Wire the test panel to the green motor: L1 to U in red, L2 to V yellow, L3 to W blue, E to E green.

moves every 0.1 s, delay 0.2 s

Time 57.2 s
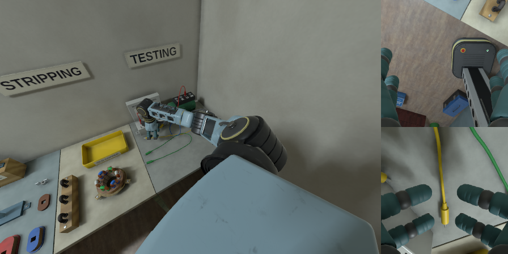C549 R444660371500600500505500400023t519481609i519519609m481519609r481481609e512595337 L365593226500600500555500584112t519566631i519434631m481434631r481566631e397549157 E443549

R509521499500498500500
R503514495
R499507490
R495502487
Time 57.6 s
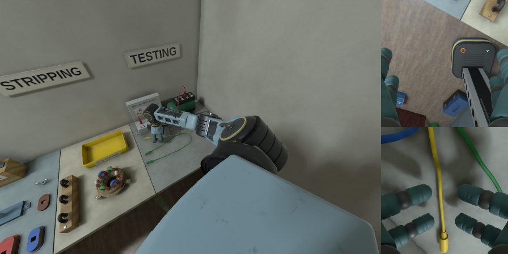C549 R447667371500600500508500400023t519481609i519519609m481519609r481481609e514597336 L365593226500600500555500584112t519566631i519434631m481434631r481566631e397549157 E443549

R492500486
R487500487
R483500490
R481500493
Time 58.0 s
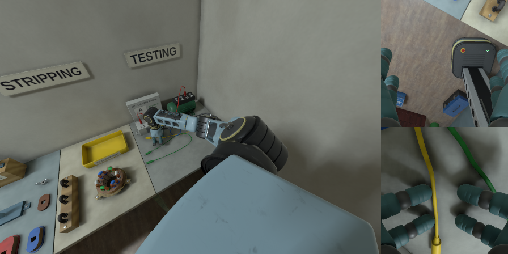C549 R446668368500600500508500400023t519481609i519519609m481519609r481481609e513598335 L365593226500600500555500584112t519566631i519434631m481434631r481566631e397549157 E443549

R482500496
R486501499
R491503502
hold
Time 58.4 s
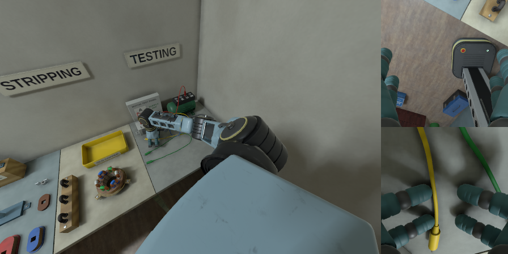C549 R439668366500600500508500400022t519481609i519519609m481519609r481481609e507598334 L365593226500600500555500584112t519566631i519434631m481434631r481566631e397549157 E443549

hold
Ri500500501r500499501
hold
hold
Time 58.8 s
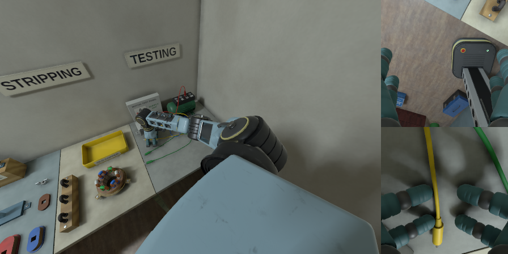C549 R438668367500600500508500400022t519481609i519519609m481519608r481482609e505597334 L365593226500600500555500584112t519566631i519434631m481434631r481566631e397549158 E443549

Ri500500501
R501503501t500504501i500495501m500496501r500504501
R499503501
R497503500t500505500m500496500r500505500
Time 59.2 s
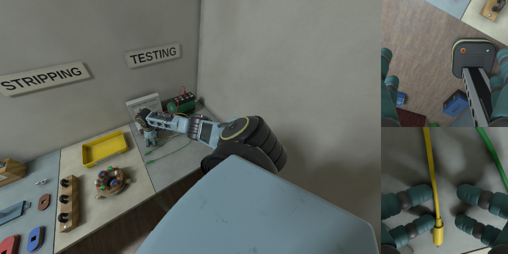C549 R438668367500600500508500400021t519481609i519519609m481519608r481482609e505597334 L365593226500600500555500584112t519566631i519434631m481434631r481566631e397549158 E443549

Rt500505500i500495500m500495500r500505500
Rt500505500i500495500r500505500
Rt500504501m500496501r500504501
Rt500504501i500496501m500496501r500504501
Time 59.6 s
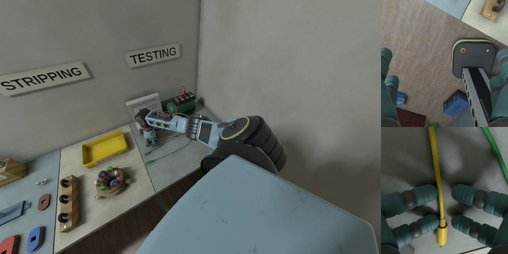C549 R437668367500600500508500400009t519488608i519513608m481513608r481487608e504597334 L365593226500600500555500584112t519566631i519434631m481434631r481566631e397549157 E443549

Rt500504501i500496501m500496501r500504501
Rt500505501i500496501m500501501r500499501
Rt500505500i500495500
Rt500502498i500496498m500496498r500504498
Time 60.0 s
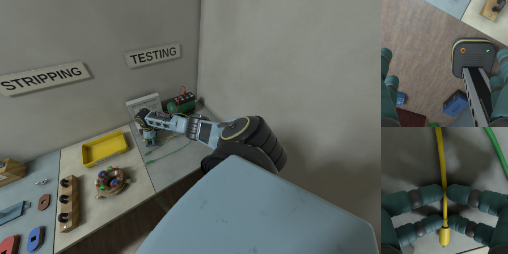C549 R436668367500600501508501400000t519492610i519509609m481510609r481491609e504597334 L365593226500600500555500584112t519566631i519434631m481434631r481566631e397549157 E443549

Rt500506495i500490493m500490493r500510493
Rt500509492i500486488m500485489r500515489
Rm500486489r500514489
Rm500487490
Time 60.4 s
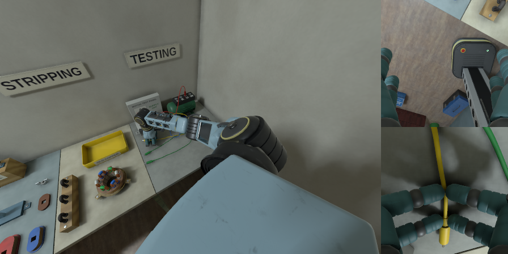C549 R436668367500600501508501400000t519493609i519508609m481509608r481492608e504597333 L365593226500600500555500584112t519566631i519434631m481434631r481566631e397549157 E443549

hold
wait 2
R502500500
R502495500
R502488500
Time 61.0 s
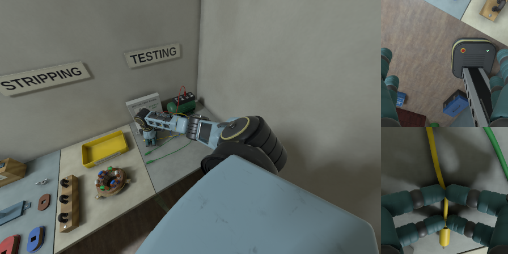C549 R437668367500600501508501400000t519493608i519508608m481509608r481493608e504597333 L365593226500600500555500584112t519566631i519434631m481434631r481566631e397549157 E443549

R502479500
R502476500i500487490m500489492r500511492
R501481499r500511491
hold
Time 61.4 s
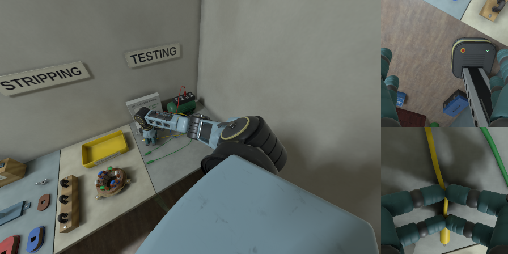C549 R437663366500600500508500400000t519493608i519508608m481508607r481494607e506596334 L365593226500600500555500584112t519566631i519434631m481434631r481566631e397549157 E443549

Rm500488491
R501498500
hold
hold
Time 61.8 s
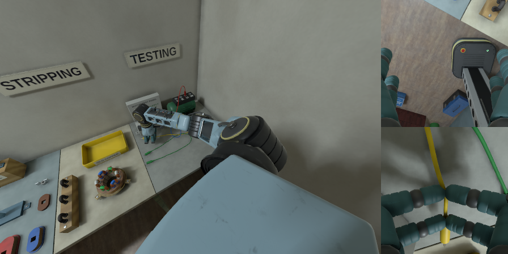C549 R437661366500600500508500400000t519493608i519508608m481508607r481494608e506596335 L365593226500600500555500584112t519566631i519434631m481434631r481566631e397549157 E443549

hold
R501494494500499501500
R501487488500497503500
R500480480499496504500
R499476473499495505500
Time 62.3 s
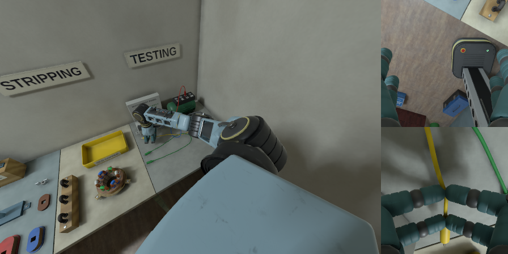C549 R437659365499600501509501400000t519493608i519508608m481508607r481494608e508596335 L365593226500600500555500584112t519566631i519434631m481434631r481566631e397549157 E443549

R498473466498494506500
R496471459498493507500
R494470452497493509500
R491469445497493510500e511509493
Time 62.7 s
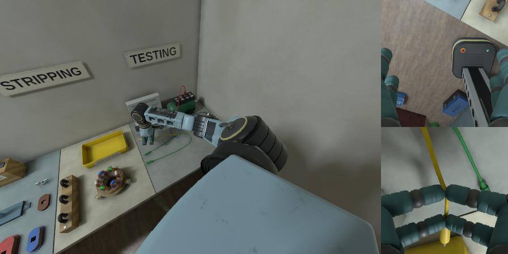C549 R436652357494600500514501401000t519493608i519508608m481508607r481494608e514597336 L365593226500600500555500584112t519566631i519434631m481434631r481566631e397549157 E443549

R490469440496494511500
R488470436496495511500
R487471434496496512500
R485472433496497512500
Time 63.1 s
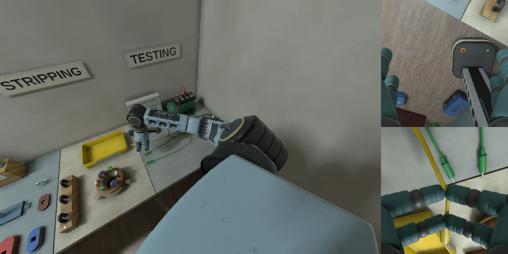C549 R433643340483598496521500402000t519493608i519508608m481508607r481494608e518600334 L365593226500600500555500584112t519566631i519434631m481434631r481566631e397549157 E443549

R484473433495498513500
R484473434495499513500
R484473434495500514500e490515480
R484473434495500515500e488515478
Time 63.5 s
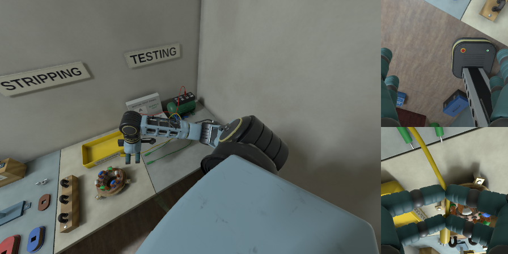C549 R427633316468594491524499403000t519493608i519508608m481508607r481494608e516604330 L365594226500600500555500584112t519566631i519434631m481434631r481566631e397549157 E443549

R483472435495501515500e486515476
R483470435495502516500e484514476
R483469436495503517500e482513474
R483467437495504517500e481512473
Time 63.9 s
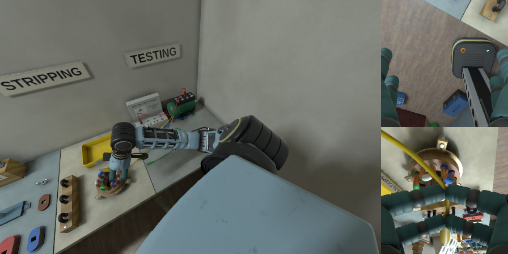C549 R420624295454588488524499403000t519493608i519508608m481508607r481494608e512609322 L365594226500600500555500584112t519566631i519434631m481434631r481566631e397549157 E443549

R483464439495504518500e480510471
R484463443495504518500
R489472459496503514500
R495483477
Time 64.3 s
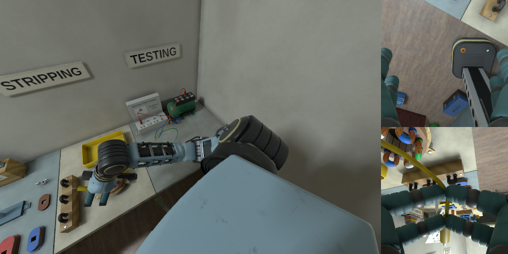C549 R414613276437577486519498402000t519493608i519508608m481508607r481494608e506612313 L365594226500600500555500584112t519566631i519434631m481434631r481566631e397549157 E443549

R499493492499501504500
hold
hold
hold
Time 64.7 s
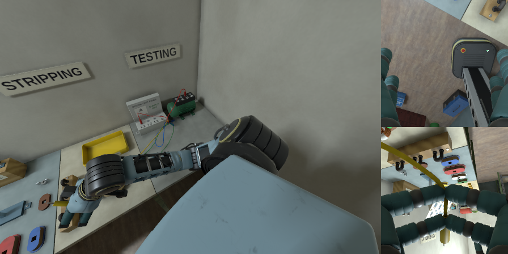C549 R412609270432572486518498402000t519493608i519508608m481508607r481494608e504613311 L365594226500600500555500584112t519566631i519434631m481434631r481566631e397549158 E443549

hold
hold
R502499500
hold
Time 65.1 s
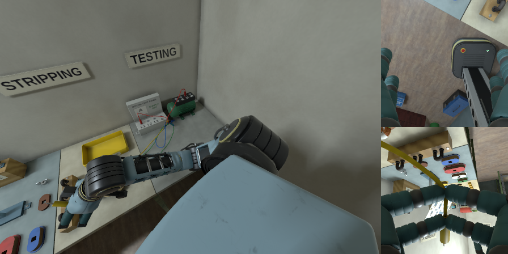C549 R412609270432572486518498402000t519493608i519508608m481508607r481494608e504613311 L365594226500600500555500584112t519566631i519434631m481434631r481566631e397549157 E443549

hold
hold
R499493492499503506500
R496487485498504511500
R495481479498504511500
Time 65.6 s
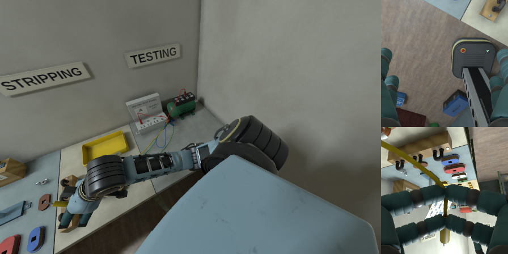C549 R412608269431571486517498402000t519493608i519508608m481508607r481494608e504613310 L365594226500600500555500584112t519566631i519434631m481434631r481566631e397549157 E443549

R494478477
R496483483
hold
hold
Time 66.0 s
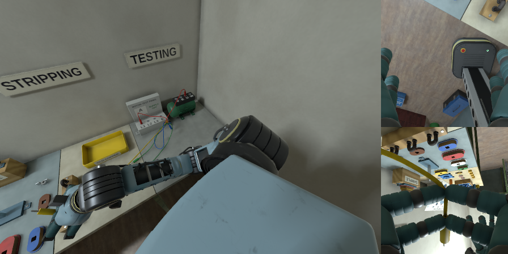C549 R410602263424564488514498401000t519493608i519508608m481508607r481494608e500614307 L365594226500600500555500584112t519566631i519434631m481434631r481566631e397549157 E443549

hold
hold
hold
hold
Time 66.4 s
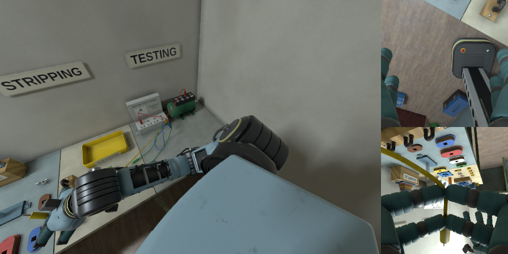C549 R410602262424564487514497401000t519493608i519508608m481508607r481494608e500613306 L365594226500600500555500584112t519566631i519434631m481434631r481566631e397549157 E443549

hold
hold
R501492505499500503500
R500485510498499506500
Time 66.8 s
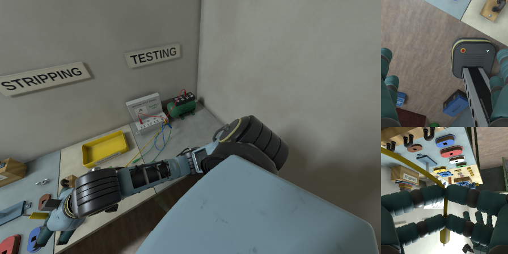C549 R410602262424564487514497401000t519493608i519508608m481508607r481494608e500613306 L365594226500600500555500584112t519566631i519434631m481434631r481566631e397549157 E443549

R500476515497498509500
R499470520496497510500
R500464525495497512500e509498514
R501459529494497514500e510498515
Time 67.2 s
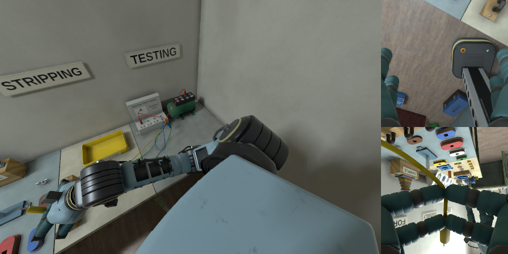C549 R409595266420557484516496401000t519493608i519508608m481508607r481494608e501613309 L365594226500600500555500584112t519566631i519434631m481434631r481566631e397549157 E443549

R502454534492497515500e512497516
R504449538491498516500e512496518
R506446542491499516500e511495518
R508444544490500516500e509494517
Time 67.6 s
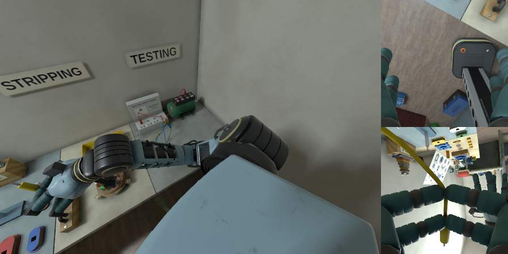C549 R409581276413543477521491403000t519494608i519508608m481508607r481494608e504612314 L365594226500600500555500584112t519566631i519434631m481434631r481566631e397549157 E443549

R511444546490501516500e508494515
R513445547489502515500e507494513
R515446547489503514500e504494511
R517447548489504513500e502494510
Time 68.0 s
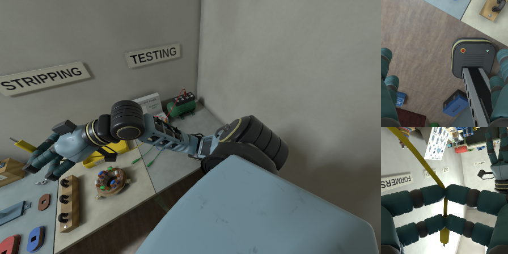C549 R411563290407525474523484404000t519494608i519508609m481508607r481494608e507610319 L365594226500600500555500584112t519566631i519434631m481434631r481566631e397549157 E443549

R518449548490505512500e499493510
R520450549490506512500e498492510
R522451549490507511500e496492510
R524452550489507511500
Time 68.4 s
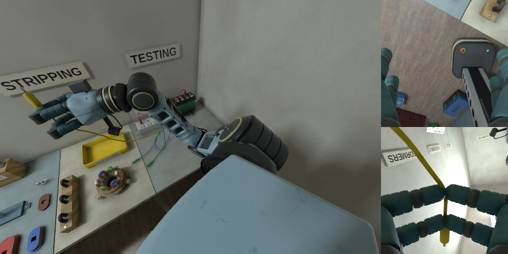C549 R416546306403510476521475405000t519494608i519508609m481508607r481494608e507607323 L365594226500600500555500584112t519566631i519434631m481434631r481566631e397549157 E443549

R526454550489508510500
R527455550489509510500
R529456550490510509500e494487513
R531457551490510509500e494486514
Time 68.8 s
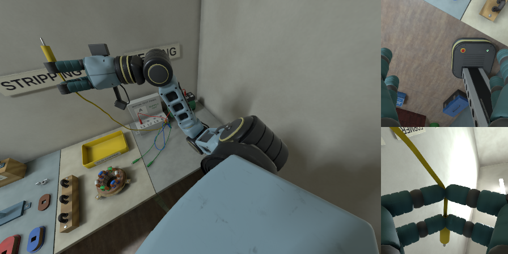C549 R425529324401495485516465408000t519494608i519508609m481508607r481494608e506604327 L365594226500600500555500584112t519566631i519434631m481434631r481566631e397549157 E443549

R533459551490511508500e495485514
R532463549491511508500e497485515
R524473535493509506500e498489511
R514485520e499494506
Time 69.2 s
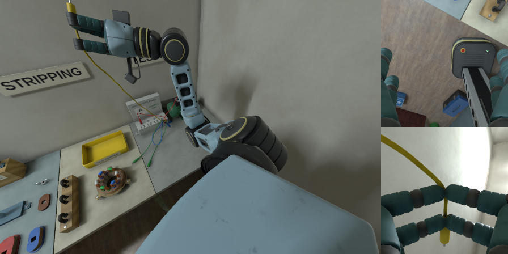C549 R434517339401486495510458410000t519494608i519508609m481508607r481494608e505599332 L365594226500600500555500584112t519566631i519434631m481434631r481566631e397549157 E443549

hold
hold
hold
hold
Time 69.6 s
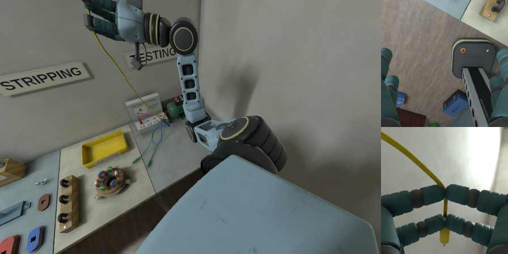C549 R437513344401483500507455411000t519494608i519508609m481508607r481494608e504597333 L365593226500600500555500584112t519566631i519434631m481434631r481566631e397549157 E443549

R506495506497504502500
R512490514495507504500
R517485521495507504500
R521482526496506503500
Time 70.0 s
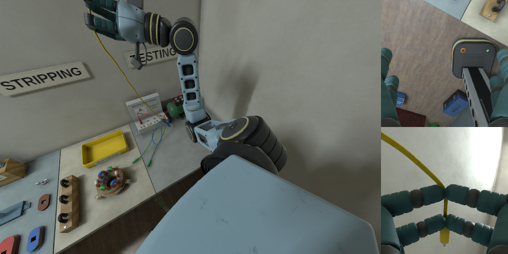C549 R439512346402481505505452412000t519494608i519508609m481508607r481494608e505597333 L365593226500600500555500584112t519566631i519434631m481434631r481566631e397549157 E443549

R527478534496507503500
R534473542494510505500e503482515
R539471547493513506500e503481515
R542471549492515507500
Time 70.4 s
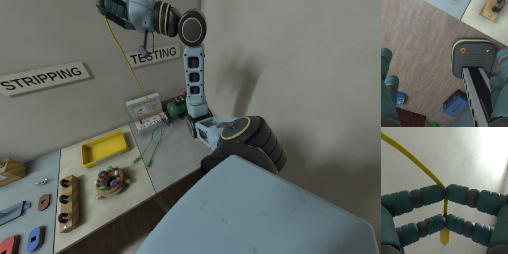C549 R446506356403479513500449414000t519494608i519508609m481508607r481494608e506593338 L365593226500600500555500584112t519566631i519434631m481434631r481566631e397549157 E443549

R544473550491516507500
R546475550491517508500
R545477548492517507500
R544480546493517507500e509485510
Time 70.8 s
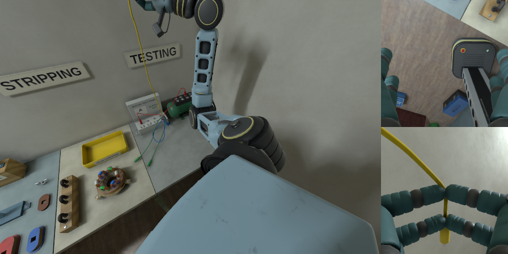C549 R461496375409473533490439421000t519494608i519508609m481508607r481494608e508586342 L365593226500600500555500584112t519566631i519434631m481434631r481566631e397549157 E443549

R541483541493516506500e507486509
R538485536494514506500
R532488531495513505500
R528490526495511505500
